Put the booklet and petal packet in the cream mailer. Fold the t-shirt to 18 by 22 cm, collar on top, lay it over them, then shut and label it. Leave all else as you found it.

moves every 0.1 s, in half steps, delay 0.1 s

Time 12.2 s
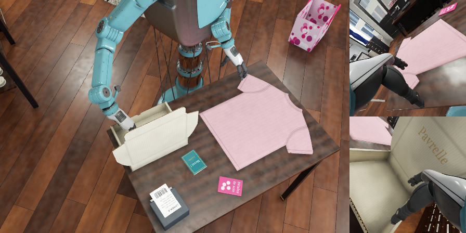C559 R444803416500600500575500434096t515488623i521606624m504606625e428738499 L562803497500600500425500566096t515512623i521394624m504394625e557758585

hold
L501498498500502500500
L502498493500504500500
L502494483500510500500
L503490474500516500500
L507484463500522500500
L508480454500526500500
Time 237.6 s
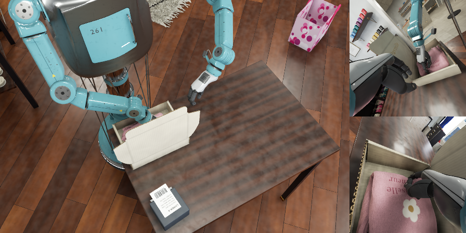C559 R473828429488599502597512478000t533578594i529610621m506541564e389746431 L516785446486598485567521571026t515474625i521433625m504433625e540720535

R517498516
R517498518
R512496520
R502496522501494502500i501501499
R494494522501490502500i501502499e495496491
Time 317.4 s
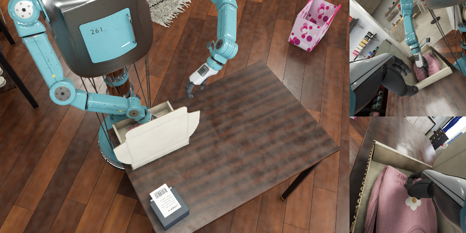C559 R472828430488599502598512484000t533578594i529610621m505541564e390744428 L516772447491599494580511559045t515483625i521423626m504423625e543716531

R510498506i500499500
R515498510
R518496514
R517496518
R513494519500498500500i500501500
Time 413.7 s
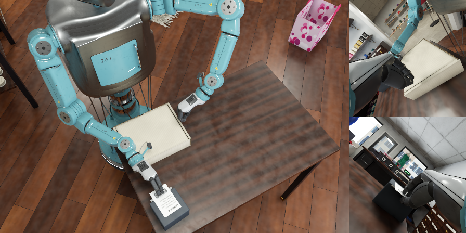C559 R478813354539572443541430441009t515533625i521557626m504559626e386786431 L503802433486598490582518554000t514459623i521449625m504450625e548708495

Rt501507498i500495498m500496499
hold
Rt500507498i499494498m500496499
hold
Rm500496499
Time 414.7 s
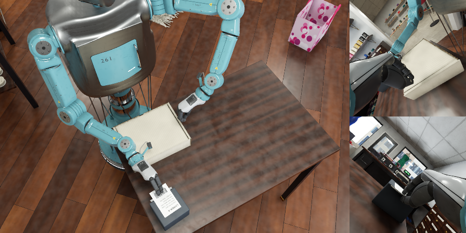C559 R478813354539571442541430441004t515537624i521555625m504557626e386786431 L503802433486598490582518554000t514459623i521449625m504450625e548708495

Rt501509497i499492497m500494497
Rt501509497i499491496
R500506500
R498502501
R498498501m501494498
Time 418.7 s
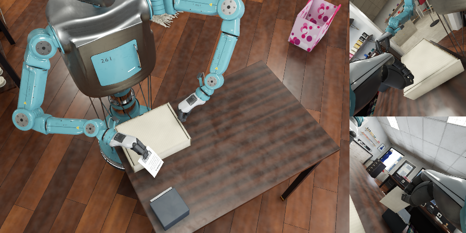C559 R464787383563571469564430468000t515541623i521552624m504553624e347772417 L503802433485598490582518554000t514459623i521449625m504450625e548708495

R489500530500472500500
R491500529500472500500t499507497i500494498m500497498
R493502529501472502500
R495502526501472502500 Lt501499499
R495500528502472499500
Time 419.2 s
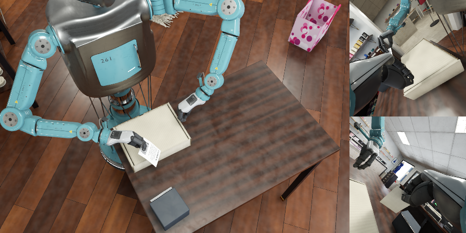C559 R462788392568572486570430486000t515540623i521551624m504552624e341762410 L503802433486598490582518554000t514459623i521449625m504450625e548708495

R495502528502472499500
R498502530500470500500 Li500502500
R498500530500470500500
R498500530500472500500
R500502531500472500500
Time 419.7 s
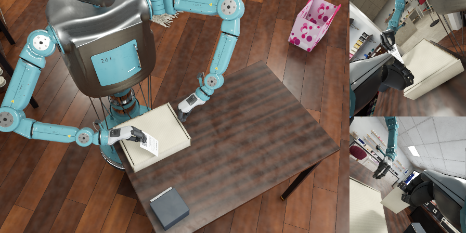C559 R461788400570571504571430505000t515540623i521551624m504552624e342752403 L503802433486598490582518554000t514459623i521450626m504450625e548708495

R501502535501472502500 Lt502498500
R504502536501472502500
R503504534500474500500
R505506534500476500500
R508506531500480500500
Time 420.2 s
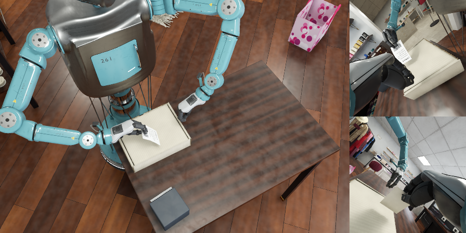C559 R461788410567572521568430522000t515540623i521551624m504552624e348746397 L503802433486598490582518554000t514459623i521450626m504450625e548708495

R509506526500484500500
R508504521500486500500
R505504517501490502500
R503502512501494502500 Lt501497499
R502502508500496500500
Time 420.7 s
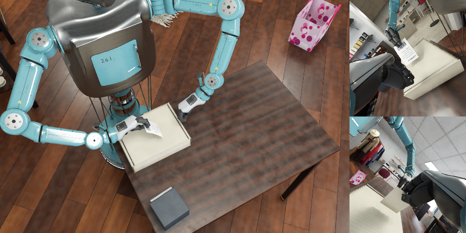C559 R463790416563572530564430532000t515540623i521551624m504552624e353745395 L503802433486598490582518554000t514459623i521450626m504450625e548708495

hold
hold
hold
R502500501
R503502503
R508504506
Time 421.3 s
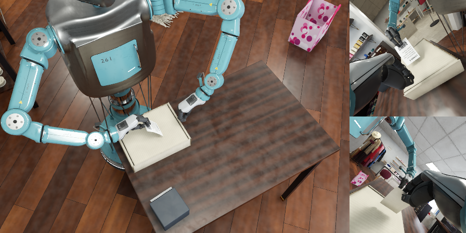C559 R463790418562572531564430533000t515540623i521551624m504552624e354746395 L503802433486598490582518554000t514459623i521450626m504450625e548708495

R510508508
R513510509
R513512511
R513514511
R511516509
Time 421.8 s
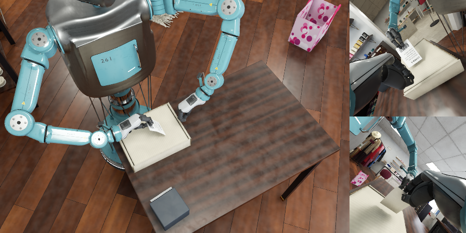C559 R466792420562572531564430533000t515540623i521551624m504552624e357748395 L503802433486598490582518554000t514459623i521450626m504450625e548708495

R507516504 L498500501502502499500
R502516501500498500500 L494502500
R496516499 L487502497e499506496
R488516495 L481502497500502500500e502512499
R483514492t500508498i499495498 L477504498500504500500e497510490
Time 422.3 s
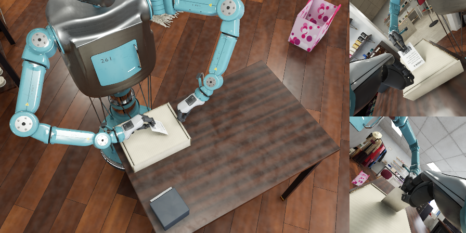C559 R467797421562572532564430533000t515540623i521551624m504552624e359751396 L502802432486599491583517554000t514459623i521450626m504450625e548708494

R481516491 L472506495501506498500e496510486
R483514490 L471504491501506498500e493506481
R483520492 L469506494502504499500e489502474
R487516491 L471504493500504500500e489502476
R488520493 L471510493e489508476
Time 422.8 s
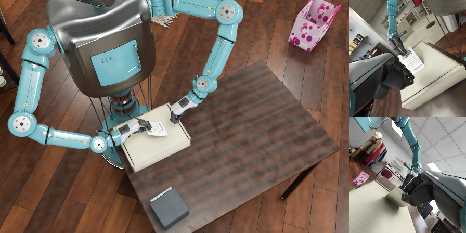C559 R463801419562572532564430533000t515541623i521552624m504552624e356752397 L495803431486599492585516550000t514459623i521450626m504450625e547710490

R488520493 L473510491500504500500e490508478
R488520495 L473508491
R489522497 L471510491499502498500
R490522494 L471512491499502498500
R493522496 L473512491
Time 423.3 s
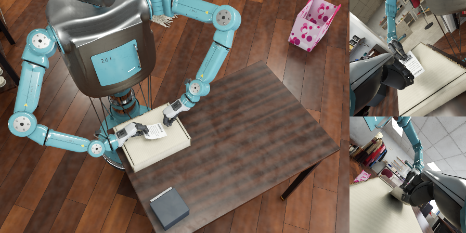C559 R460806417562572532564430533000t515541623i521552624m504552624e355754399 L487806429487599493586515548000t514459623i521450626m504450625e544712484

R495520495 L475514490502502499500
R495520497 L475514490502502499500
R495518497 L474514488500502500500
R496514499 L476512490500502500500
R498512499 L481510493500502500500
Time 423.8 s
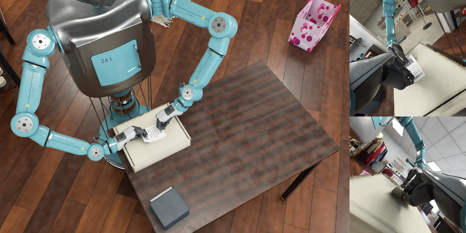C559 R458811416562572532564430533000t515541623i521552624m504552624e356757400 L480809426487599494588514546000t514459623i521450626m504450625e540714477

L488506495
R500506500 L493504498
R501504502
L500502500
Lt501498499
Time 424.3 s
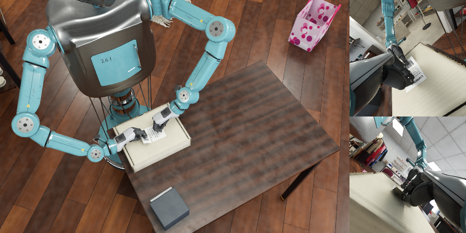C559 R458813416562572532563430533000t515540623i521552624m504552624e356758401 L477811425487599494588514546000t514459623i521450626m504450625e538716475

hold
hold
L500504500499502498500
L501508498
L501512498498500501500
Rt501509497i500493498m500498500 L500512500i499502499
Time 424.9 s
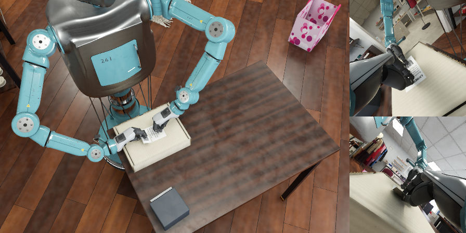C559 R458813416562572532564430533000t515540623i521552624m504552624e356758401 L477812425488599494588513545000t514459623i521450626m504450625e538716474

L500510500
L500506500
L500506500
L500506500t503487495i499509496m501504498
L500508500t504476490i499517492m501508496
L500510500t505471485i498520489m501510494
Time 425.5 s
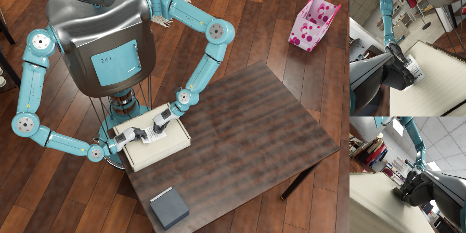C559 R458813416562572532564430533000t515540624i522551625m504552624e356758401 L478814425488599493588514545000t514459623i521450625m504450625e538719475

R500500500 L500500500m501509495
Lt506474486
Lt506475487i498519490
hold
Lt505474487
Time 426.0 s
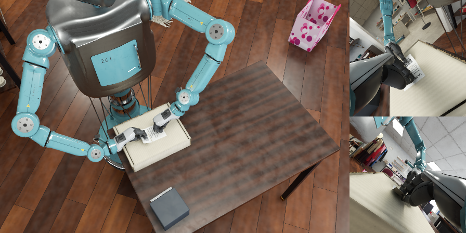C559 R458813416562572532564430533000t515540624i522551625m504552624e356758401 L478814425488599493588514545000t514455622i522451625m506451624e538719475

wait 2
L498502501t503479490i498517492m498507496
L498504501t502486494i499512495m497504498
L499506498t501494497i500506497m498501499
L501506498t500503500i500501500m499498501
Lt501502500
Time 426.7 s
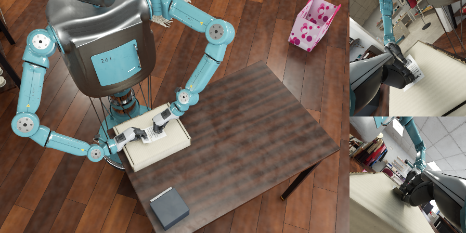C559 R458813416562572532564430533000t515540624i522551625m504552624e356758401 L477814425487599493588514545000t514454622i523450625m503452624e538719475

Lt502489495i498510496m500502499
Lt504477489i497518491m501507496
L500508500t504473487i497520490m501508496
Li497519490m501508496
L502506499
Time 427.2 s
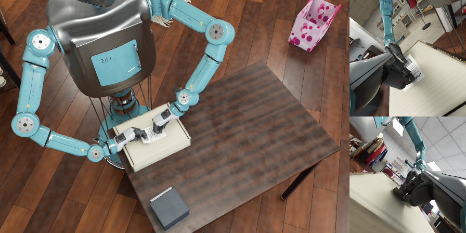C559 R458813416562572532564430533000t515540624i522551625m504552624e356758401 L477814425487599493588514545000t513453621i521451625m503452624e538719475

hold
Li498519490
Ri499494497
Rt500504499i499497499m500499500
R500498500t500499500i500501500m500501500 Lt505482490i498515492m502506497
R500496500 Lt504489495i499509496m502503499
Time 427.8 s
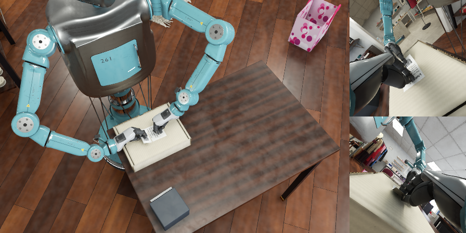C559 R458813416562572532564430533000t515539624i521551625m504552625e356758401 L477814425487599493588514545000t512452621i521452624m502452624e538719475

R499494498t500501500i501500500m500500499 Lt503497498i500504498m501501500
R497496497t501500500i500501500m500501500 Lt501504501i501499501m501498502
R493498496 Lt500505501i500499501
R487498491t500493500i500508500m500508501
R482498488t500490500i500510501m500509501 Lm499498501
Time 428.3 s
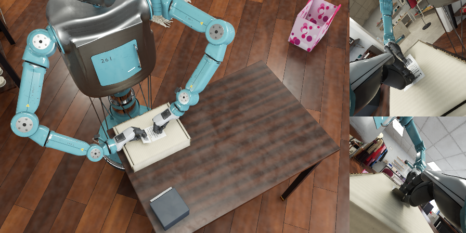C559 R457812416562572532564430533001t515538624i521553625m504553624e355757401 L477814425487599493588514545000t514455622i523450626m504450625e538719475

R477498485t500489499i500509500m500508500 Lt500502500
R475498486t500489499m500505500 Lm500501500
R477496485t500490500
R477496485t500491501m500501501
R480496487
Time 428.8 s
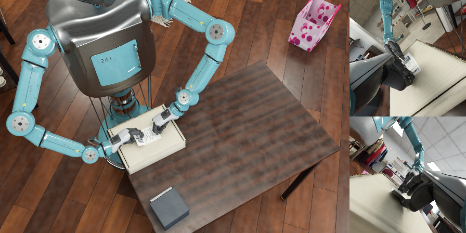C559 R452812413562572532563430533019t515529623i521563625m504563625e352756401 L477814425487599493588515545000t513457622i523450626m503448625e538719475

R485496490t500494502
Lt501500501m501502500
hold
Rt500496501 L502508501i499501500
Rt500497501 Lt501499500m500502499
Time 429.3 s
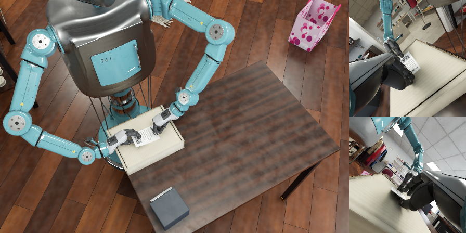C559 R450811412562572532563430533022t516526624i521563625m504563626e350754401 L477814424487599493588515545000t513457622i523450626m504448625e538719475

Rt499498501 Lt502492497i498506497m500505498
R499500498501502502500 Lt504480492i498513494m501508496
R500498500t499499501 Lt506472486i497519490m501512494
R500496500 Li496517491
R502496499 L504508501t505480490i495511494
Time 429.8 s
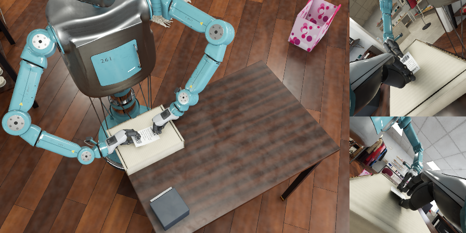C559 R449810412562572532564431533022t515526625i521563625m504563626e349754401 L477814425487599493588515545000t514447619i523457623m502451624e538720475

R499496498t500502500 Li497513492m503508496
R495496497t500504499 L502508499t506483491
R493498496t500504499
R492500494t500503499 Lt504485491i498513494
R490500494 L501508504t502492495i499507498m500506498
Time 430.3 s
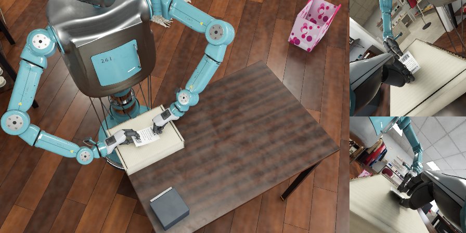C559 R448810411562572532564431533019t515529625i521563625m504563626e348753401 L477814424488599493588514545000t514445619i521457622m505451624e538720475

R490500494 Lt501499498i501502499m499503499
R490500494 Lt499506502i501498501m499501501
R490502494 Lt498510504i499495502m499498502
R490502494 Lt498509504
R490500494 Lt498508503i500498501
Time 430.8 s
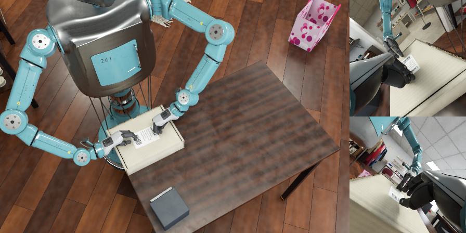C559 R446810410562572532564431533018t515530624i521563625m504563626e347753401 L477814425487599493588515545000t514448619i524453625m503452624e538720475

R495500495
Lt497508502i501499500
L502508501
Lt497509502i502498501
Li502497501
Lt496509502
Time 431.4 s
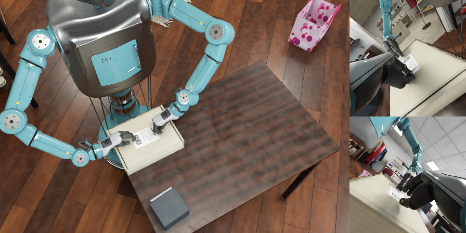C559 R445810409562572532564431533018t515530624i521563625m504563626e346752401 L477814425487599493588514545000t514449619i524453624m503452624e538720475

hold
R502500499
Li502496502
Lt495508502
hold
Lt495508502
R499500498 L502506501i502498501m499497502
R495498497t500501500 L503498503t495510502i502496501m499495502
R488498493t500501500i500501501m500499500 L503494503501500498500t495514504i501492502m499491503
R478496489501498498500t500506499i499498500m500497499 L502492501504500493500t495516503i500491502m499490502
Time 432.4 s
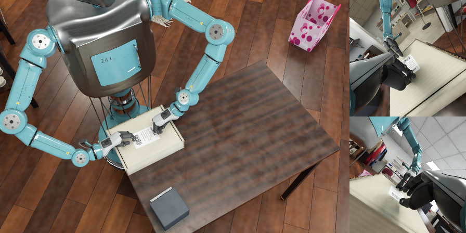C559 R444810409562572532564431533018t515530624i521563625m504563626e346752401 L477814425488599493588514545000t514451618i527450626m503452624e538719475

R469496484501498496500t500503500i500498500m500497500 L502492499508500490500i500491502m500492501
R461498479501498496500t500505499i500496499m500498499 L502494499507500488500t500506501i500490502m501495500
R459500478501498498500t500498500i500500501m500500501 L502498501506498486500t502503502i498493500m501496500
R459500480503498497500t500501500i500499500m500499500 L503498503508498485500i498494500
R459500480501498496500t501509498i499495498m500497499 L501498504508500485500t502502501i499494500m501498499e468470474
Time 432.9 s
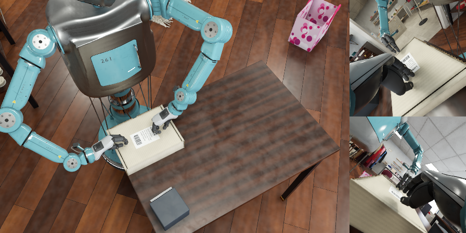C559 R436809404563570533562429533010t515535624i521560625m504560625e342751402 L478813425497600498589504546012t510468622i525442628m503440626e533711469

R457504479501498498500t500501501i500497500m500498500 L501500504508500485500t502501501i500492500e474478480
R457508479t500505499i500495499m500497499 L502500501506500486500t502501501i499495499m501498500e482488486
R457516481t499496501i500503501m500501500 L502498499506500490500t502500501i499496498m500499500
R464526483i500501500m500500501e497504505 L500500500502498493500e492494494
R478530489499500498500i500502501m500501501e513512501
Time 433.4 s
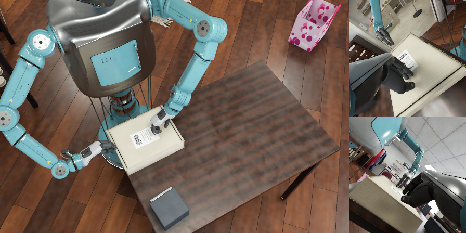C559 R425810399564569535560427533004t515538623i521557625m504558625e339750403 L479812426508600505588490546016t513469624i522439627m504438626e527706465

R493534498e521520501
R500538500 Li499500500
R502536501 Lt501500501
R502526501
R502516501
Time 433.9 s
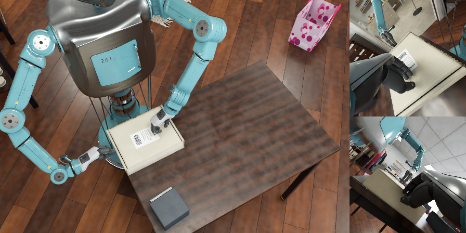C559 R422819398565568535560427533008t515535624i521559626m504559626e343755404 L479812426510599505588489546017t514469624i522437626m504438626e527705464

R504508501
R505504503
R507500504
R510500506
R512500505
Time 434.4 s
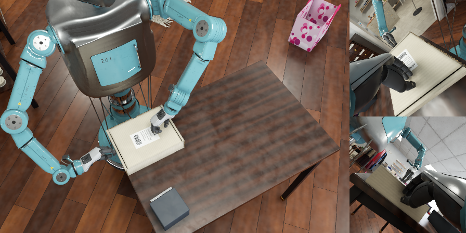C559 R423821398564568535560427533008t515535624i521559626m504559626e345757404 L479812426510599505588489546016t514469625i521437626m504438626e527705464

R512500507
R512502507
R512502507
R512500507
R514500506
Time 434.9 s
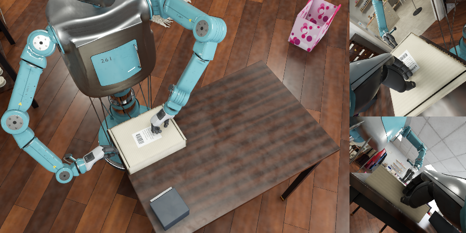C559 R426821400564568535560427533008t515535624i521559626m504559625e345757404 L479812426510599505588489546016t514469625i521437626m504438626e527705464

R514502506
R512502507
R510502508m500499500
R510502508
R507502504
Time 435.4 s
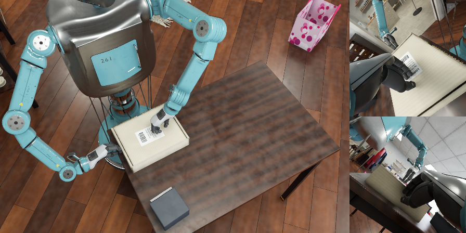C559 R430821402565568535560427533008t515535624i521559626m504559626e346758404 L479812426510599505588489546016t514469625i521437626m504438626e527705464

R505502503m500499499
hold
hold
hold
L500502500
L502508501501502502500
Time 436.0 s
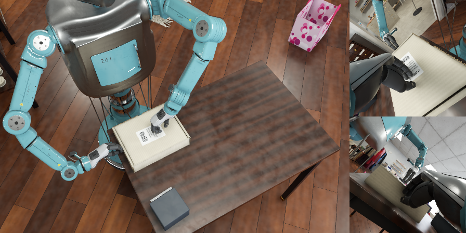C559 R431821402565568535560427533008t515535624i521559626m504558625e347758404 L479812426510599505588489546016t514469625i521437626m504438626e527705464

Rm500501501 L502512501
L502512499
L502512499
Li500499500
L505508503
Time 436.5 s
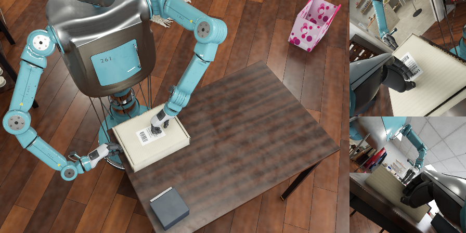C559 R430821402565568534560427533008t515535624i521559626m504558625e347758404 L479813426509600505588490546015t514469625i521439625m504439625e528708465

hold
L504508501m501498500
L502508501i499498500
L500508500
L498508499m500499501
L497508497i500497501
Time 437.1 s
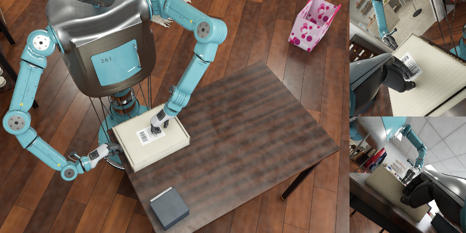C559 R430821402565568535560427533008t515535624i521559626m504558625e347758404 L479814426509600505588490546016t514469625i521439624m505438624e528708465

L493508496
L490508494i500495502m500496502
L486508494i500493503
L483508492m499494503
L483508492i501491503m499494503
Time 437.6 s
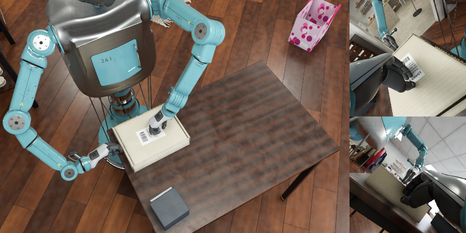C559 R431821402565568535560427533008t515535624i521559626m504558625e347758404 L476814425509599505588490546012t514469625i520443624m505440624e526707463

L483510492i501489503m499493503
L481510493i501488503
L481508493i501487503m500492503
L481510493i501486503
L482510495i501486503
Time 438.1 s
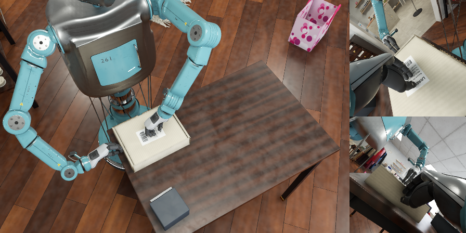C559 R431821402565568535560427533008t515535624i521559626m504558625e347758404 L472814423509599505588490546014t515469625i521441625m504439625e522707460

L482510495m500493503
L482510495502500499500i501486502
L481510493
L481510493i501487502m499493503
L482510495
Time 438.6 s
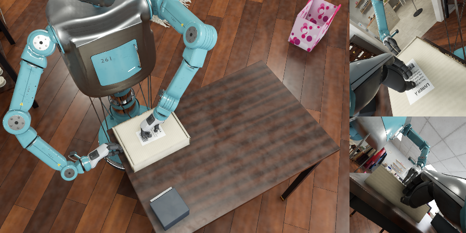C559 R431821402565568535560427533008t515535624i521559626m504558625e347758404 L468813421509599505588490546017t515469625i521437625m504438625e518707458

L482510495
Rm500501501 L482510495
L481510493
L481510493i500492503
L482510495
